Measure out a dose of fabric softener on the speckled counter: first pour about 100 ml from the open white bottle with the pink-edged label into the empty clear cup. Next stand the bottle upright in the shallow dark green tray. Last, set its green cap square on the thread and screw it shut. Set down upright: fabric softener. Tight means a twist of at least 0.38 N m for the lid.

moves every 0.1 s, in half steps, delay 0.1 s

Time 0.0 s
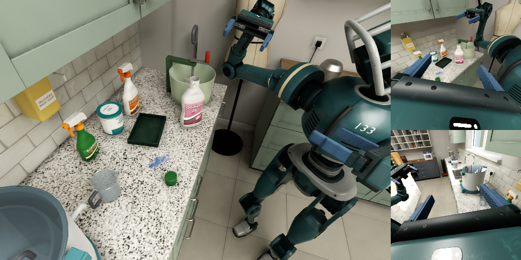C544 R542560408458518411409486540110e555620483 L576572326449516585584529545110e627633264

hold
R500510508500502500500
R500526520502506498500
R499546535503510495500
R500562549503512495500
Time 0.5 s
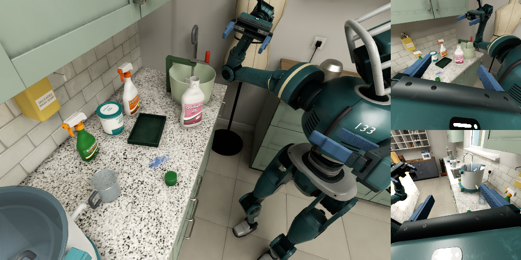C544 R542566412455520413411487543110e554626479 L576572326449516585584529545110e627633264

R500576559503514493500e512576469
R497584566505518493500e538580488
R496586568507518493500e559580498
R496586570505518493500e575580499
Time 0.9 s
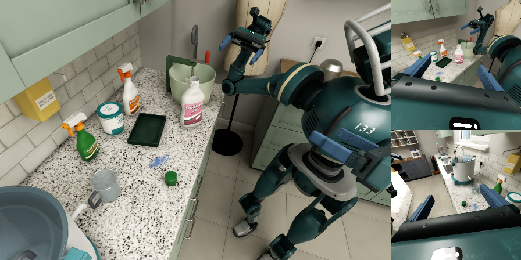C544 R542583426445524420416490554110e561644474 L576572326450516585584529545110e627633264

R494586569505518493500e587580496
R491588567505518495500e598576492
R489590564503518495500e611572485
R490594559501520496500e622566477
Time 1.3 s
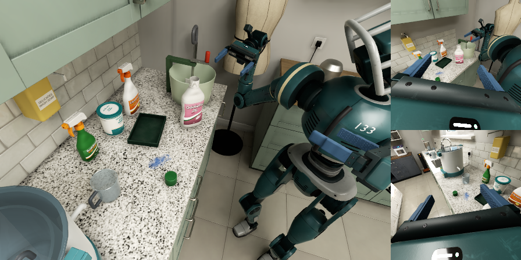C544 R540602441436528428424492565110e582661472 L576572326450516585584529545110e627633265

R490596551501520496500e630556467
R489598545500520498500e634544458
R488600541500520498500e614538440
R485600536498520500500e573538420
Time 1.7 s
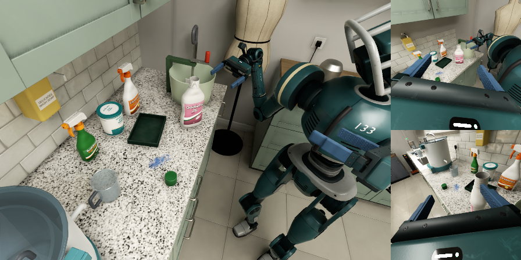C544 R538624451426528438434493575110e609672462 L576572326450516585584529545110e627633265

R475602530494522501500
R469600527493520504500
R465592519491518504500
R460588514489518504500
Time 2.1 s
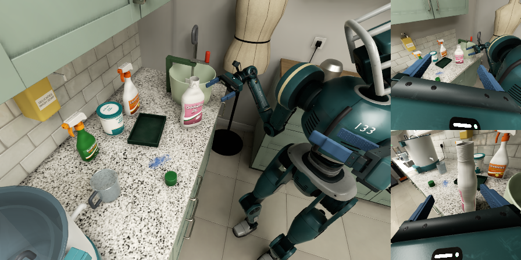C544 R533643457418524447445496583110e616677446 L576572326449516585584529545110e627633265

R465570507491514506500
R474548503493510504500e490506453
R486528501496506501500
hold
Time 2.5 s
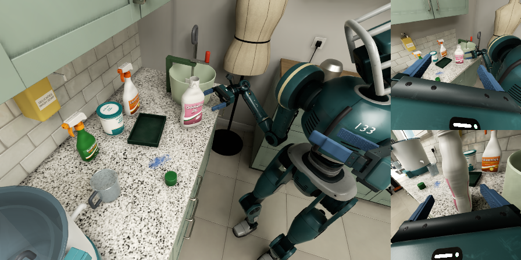C544 R526657458413518454453500588110e616680431 L576572326449516585584529545110e627633264

R498500500
hold
hold
R491504498
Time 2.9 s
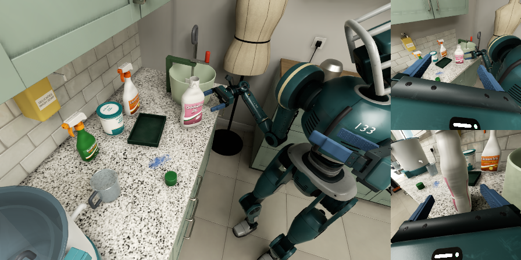C544 R526657458413518454453500589110e615680431 L576572326449516585584530545110e627633264

R476510493500502500500
R461514488500504500500
R450516484
R447512478500502500500
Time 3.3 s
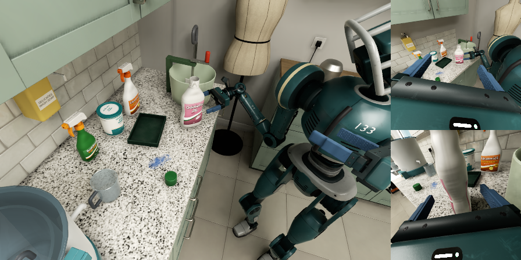C544 R518660456412518456455500589110e611680429 L576572326449516585584529545110e627633264

R446508476e464502483
R454506477
R463504481
R477502488
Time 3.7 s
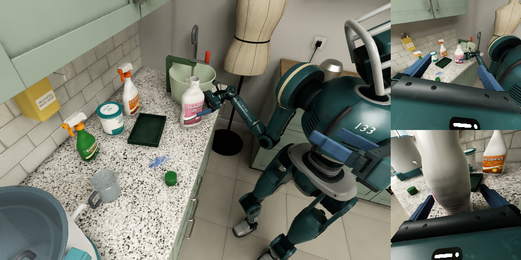C544 R509661451412518456455500589110e606681427 L576572326449516585584529545110e627633264

R491500496
R498500500
R500500500500500500460
R500500500500500500460
R500500500500500500460
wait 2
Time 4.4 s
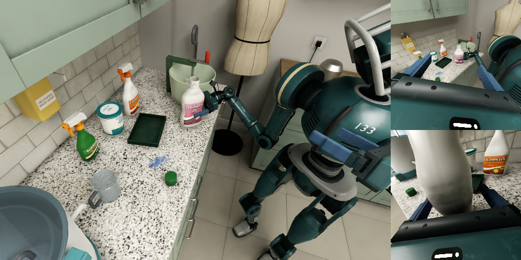C544 R507661450412518456455500590110e604680427 L576572326449516585584529545110e627633265

hold
R500500500500500500460
R500500500500500500460
R500500500500500500460
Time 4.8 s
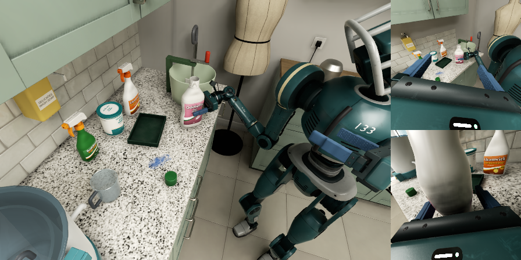C544 R507661450412518456455500590079e604680427 L576572326449516585584529545110e627633265

R500500500500500500460
R500500500500500500460
R500500500500500500490
R500500500500500500490
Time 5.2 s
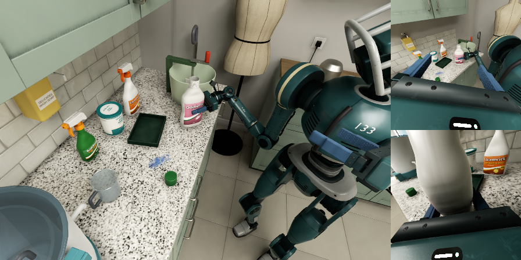C544 R507661450412518456455500590061e604680427 L576572326449516585584530545110e627633264

R500500500500500500490
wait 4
R500482500
R500462498
R495438485498498500500
R491430467494496499500e466498505
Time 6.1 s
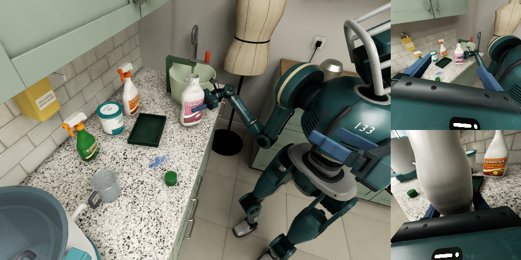C544 R506655449412519455455501589061e602680429 L576572326449516585584529545110e627633264

R482438440491494498500e461496490
R473454418487490497500e463496477
R470466406487488495500e465496468
R470474402486486493500e466494462
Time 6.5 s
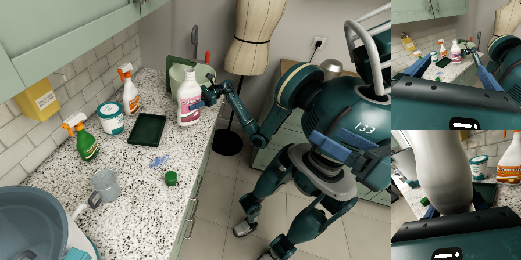C544 R501645433416518448449510586061e594680425 L576572326449516585584529545110e627633264

R467478401484486493500e467492458
R467484399484486491500e468490455
R469488398486486491500e470488455
R469490400486488491500e474486454
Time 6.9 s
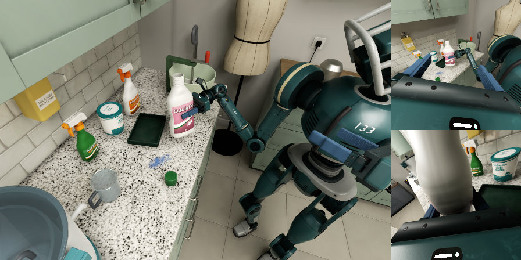C544 R493642411423517438442523578061e587677416 L576572326449516585584529545110e627633264

R469494400486488491500e476484454
R469496400486486491500e476482454
R469500398485486489500e477480456
R469504400487486488500e479480457
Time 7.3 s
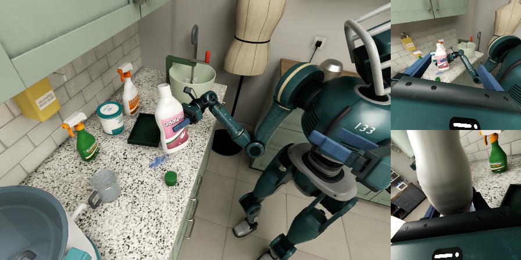C544 R487641392430517430437534570061e583675408 L576572326449516585584529545110e627633264

R469508400487486488500e480480463
R469512400487486488500e480488484
R470516402487488488500e479488488
R470518404487488486500e477480476
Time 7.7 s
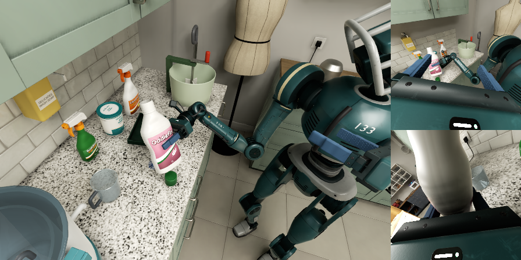C544 R479644370439516422434545560061e578671401 L576572326449516585584529545110e627633264

R470520404487486486500e473474469
R470524402489486488500e471472469
R470528406489488488500e470470472
R472530406489488486500e466466474
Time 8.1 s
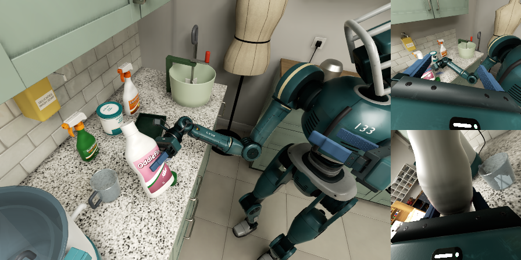C544 R472649349449515415433555550061e572666396 L576572326449516585584529545110e627633264

R475534407488488482500e463462477
R476534415486488480500e459460480
R486532433483490475500e466464484
R497526458482496471500
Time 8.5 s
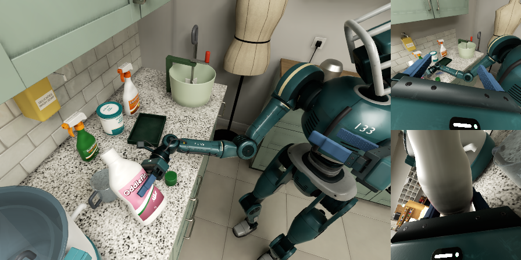C544 R467658329459513410438568538061e564658391 L576572326449516585584529545110e627633264

R507520476482498471500
R511514485482498473500
R509508494485500479500
R506504499491500486500
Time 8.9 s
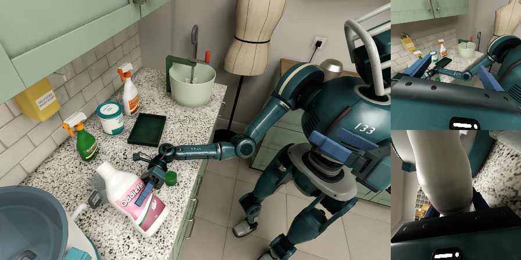C544 R468663324463509408454585527061e562655389 L576572326449516585584529545110e627633264

R504502499494500493500
hold
hold
hold
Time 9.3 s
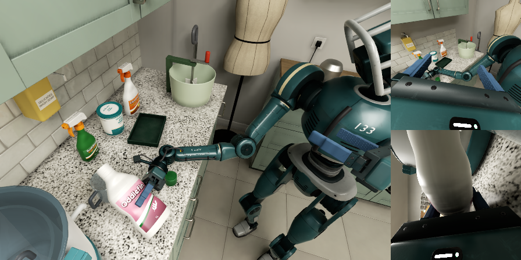C544 R468664324463509408457586526061e562655389 L576572326449516585584529545110e627633264

R502494500498500498500
hold
hold
R500496502
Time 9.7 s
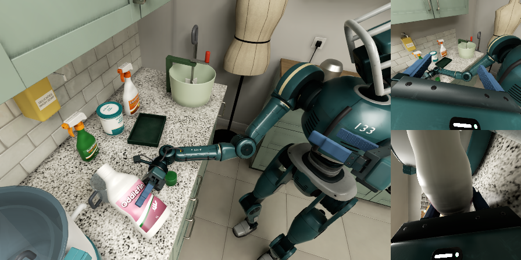C544 R468663324463509408457587525061e562655389 L576572326449516585584529545110e627633264

hold
hold
hold
hold
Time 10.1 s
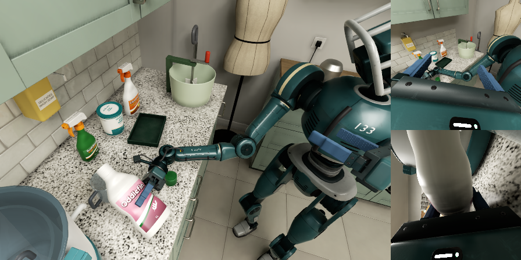C544 R468663324463509408457587525061e562655389 L576572326449516585584529545110e627633264

hold
R502494502
hold
R502494500
hold
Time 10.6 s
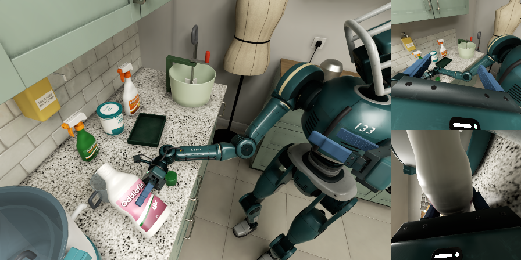C544 R468663324463509408457587525061e562655389 L576572326449516585584529545110e627633264

hold
R505500497491500487500
R511502494485500475500
R513496493481500469500
R511486496479500468500
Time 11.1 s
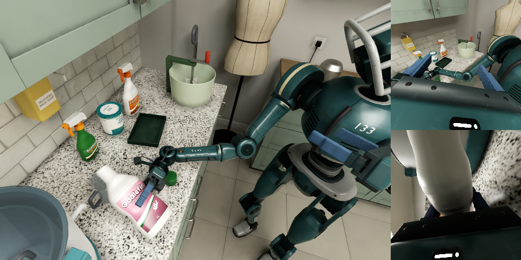C544 R469664323464507407465591521061e563655389 L576572326449516585584529545110e627633264

R507474496482500471500
R505470497485500477500e505492485
R502472500489500484500e503492485
R502482500494500491500
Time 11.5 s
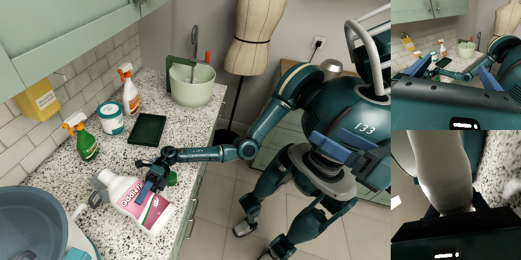C544 R471659323465502406487599507061e564654386 L576572326449516585584529545110e627634264

hold
hold
hold
hold
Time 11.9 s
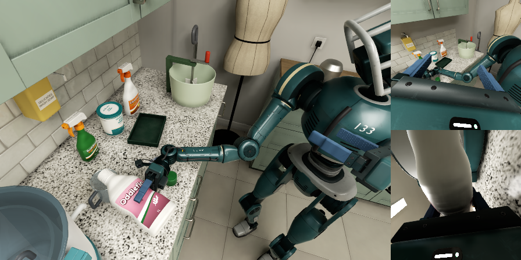C544 R471658323465502406490599506061e564654386 L576572326449516585584529545110e627633264

hold
hold
hold
hold
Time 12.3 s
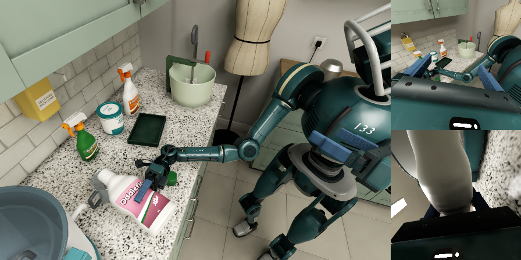C544 R471658323465502406490599506061e564654386 L576572326449516585584529545110e627633264

hold
hold
hold
hold
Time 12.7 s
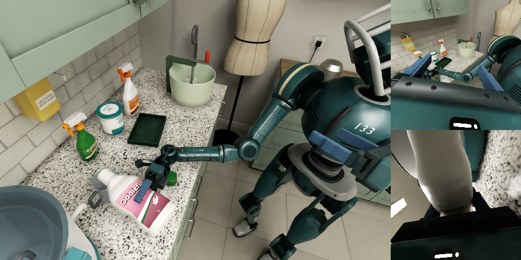C544 R471658323465502406490599506061e564654386 L576572326449516585584529545110e627633264

hold
hold
hold
hold
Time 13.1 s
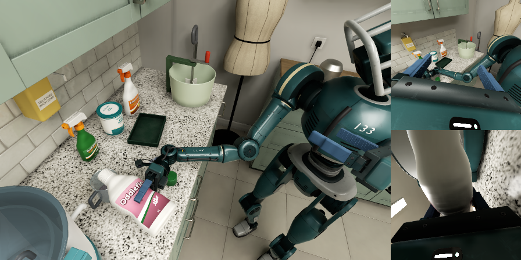C544 R471658323465502406490599506061e564654386 L576572326449516585584529545110e627633264

hold
hold
hold
hold
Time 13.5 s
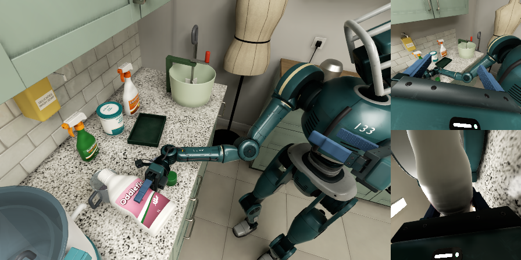C544 R471658323465502406490599506061e564654386 L576572326449516585584529545110e627633264

hold
hold
hold
hold
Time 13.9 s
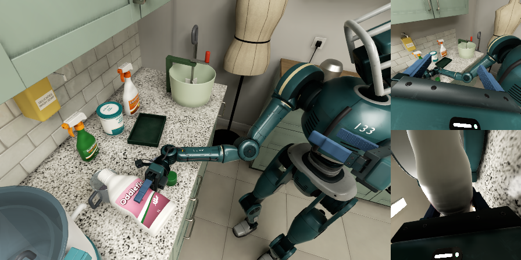C544 R471658323465502406490599506061e564654386 L576572326449516585584529545110e627633264

hold
hold
hold
hold
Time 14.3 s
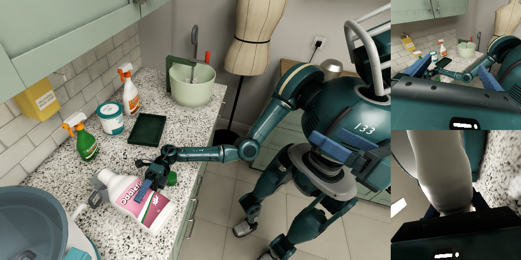C544 R471658323465502406490599506061e564654386 L576572326449516585584529545110e627633264

hold
R500494500498500498500
R500490500497500496500
R500488502497500495500
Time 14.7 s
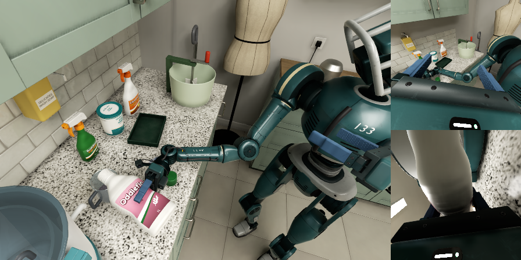C544 R471658323465502406490599506061e564654386 L576572326449516585584529545110e627633264

R502490500e499504506
Re499504506
hold
R502496500498500500500
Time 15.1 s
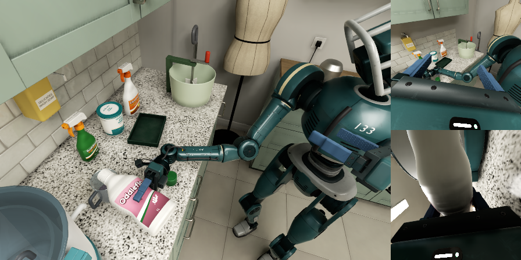C544 R471657323465502406493600505061e564654386 L576572326449516585584529545110e627633264

R502494500
hold
hold
hold
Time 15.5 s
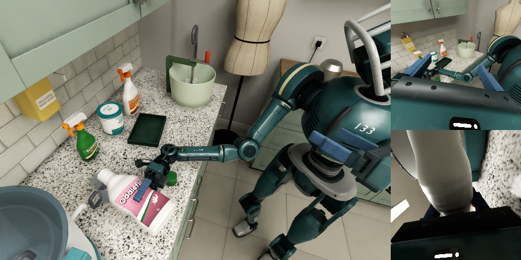C544 R471657323465502406493600504061e564654386 L576572326449516585584529545110e627633264

hold
hold
hold
hold
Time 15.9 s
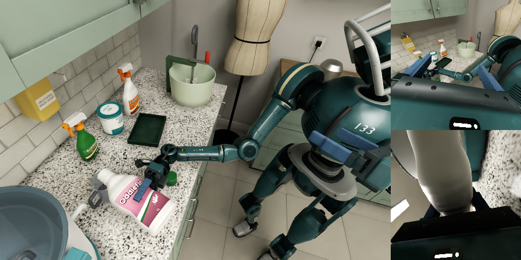C544 R471657323465502406493600505061e564654386 L576572326449516585584529545110e627633264

hold
hold
hold
hold
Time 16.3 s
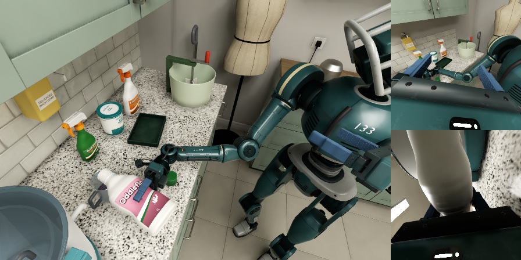C544 R471657323465502406493600505061e564654386 L576572326449516585584529545110e627633264

hold
hold
hold
hold
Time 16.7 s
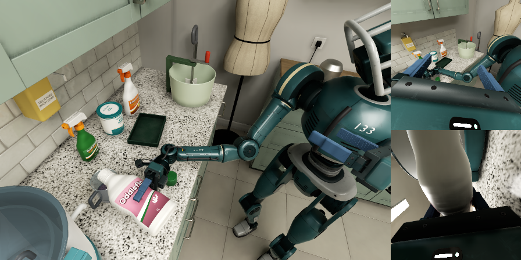C544 R471657323465502406493600505061e564654386 L576572326449516585584529545110e627633264

hold
hold
hold
hold
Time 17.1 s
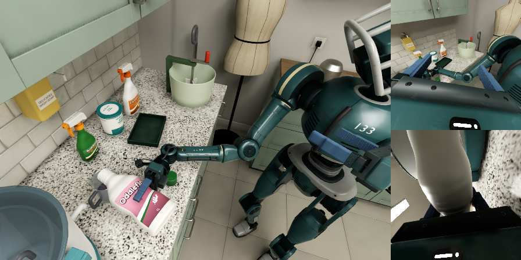C544 R471657323465502406493600505061e564654386 L576572326449516585584529545110e627633264

hold
hold
hold
hold
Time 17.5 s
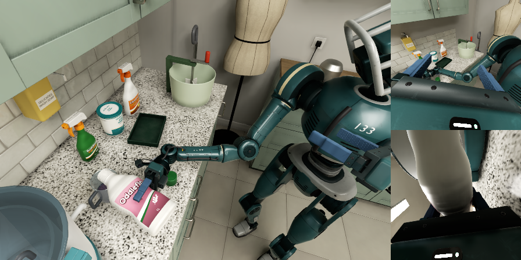C544 R471657323465502406493600505061e564654386 L576572326449516585584529545110e627633264

hold
hold
hold
hold
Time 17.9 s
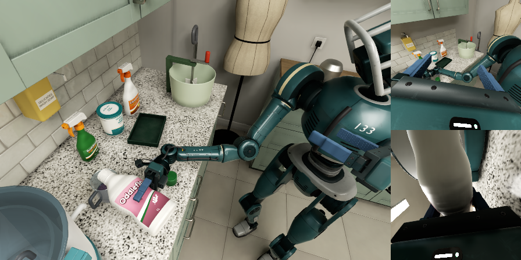C544 R471657323465502406493600505061e564654386 L576572326449516585584529545110e627633264

hold
hold
hold
hold
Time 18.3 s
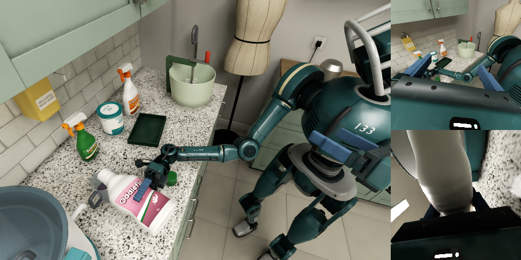C544 R471657323465502406493600504061e564654386 L576572326449516585584529545110e627633264

hold
hold
hold
hold
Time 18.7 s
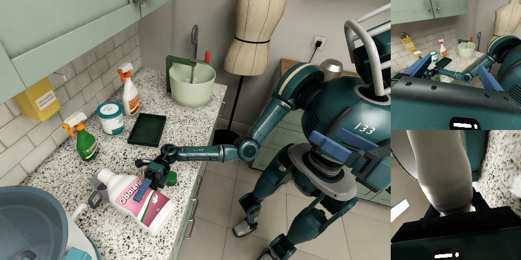C544 R471657323465502406493600505061e564654386 L576572326449516585584529545110e627633264

hold
hold
hold
hold
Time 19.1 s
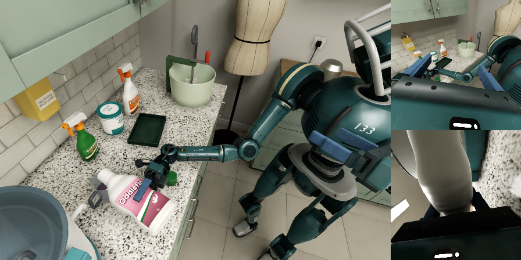C544 R471657323465502406493600504061e564654386 L576572326449516585584529545110e627633264

hold
hold
hold
hold
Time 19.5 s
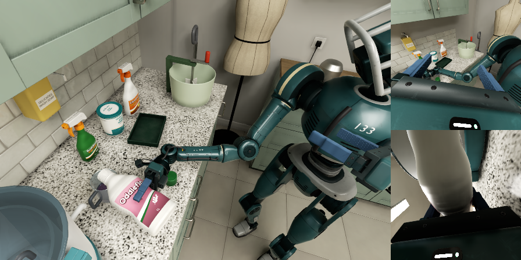C544 R471657323465502406493600504061e564654386 L576572326449516585584529545110e627633264

hold
hold
hold
hold
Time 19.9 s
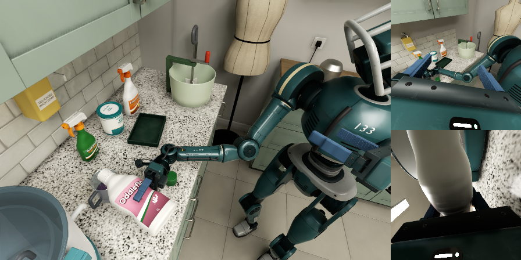C544 R471657323465502406493600504061e564654386 L576572326449516585584529545110e627633264

R500500502500500502500
R500514502506500511500
R500528502513500522500
R498528502516500529500
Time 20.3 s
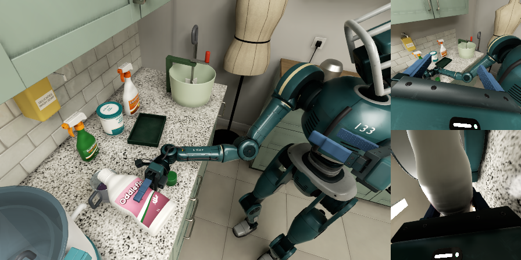C544 R471658323465503406489599507061e564655387 L576572326449516585584529545110e627633264

R495522503517500531500
R493510506516500529500
R491502508515500525500
R491492508510500518500
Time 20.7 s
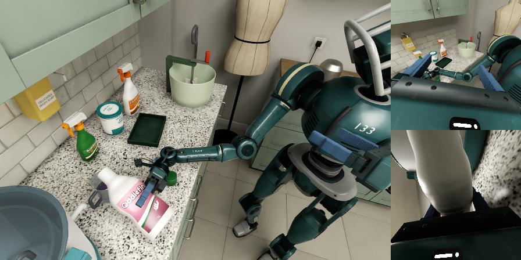C544 R469664323464507407465591521061e562656390 L576572326449516585584529545110e627633264

R495490505506500511500
R498490500503500505500
R500494500
R500496500498500500500
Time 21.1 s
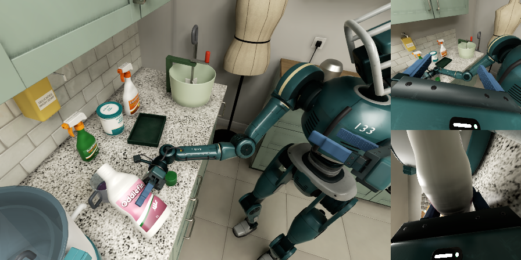C544 R468663324463509408457587526061e562656391 L576572326449516585584529545110e627633264

hold
hold
hold
hold
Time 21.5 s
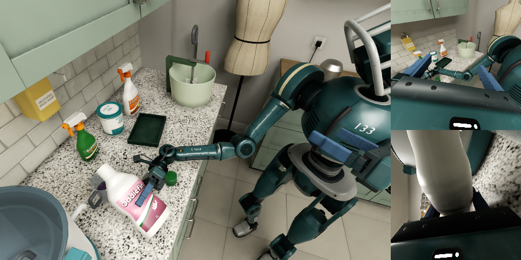C544 R468663324463509408457586526061e562656391 L576572326449516585584529545110e627633264

R498492502501500504500
R497488505506500511500
R492482510510502518500e500498498
R490476518513502524500e500498500
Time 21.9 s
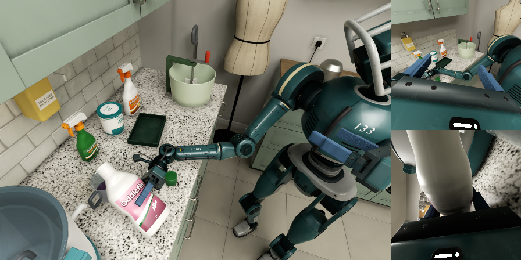C544 R467662325462510408452583529061e562656391 L576572326449516585584529545110e627633264

R488464533516504527500
R486458552516508527500
R488454572513510524500
R489452588512512520500
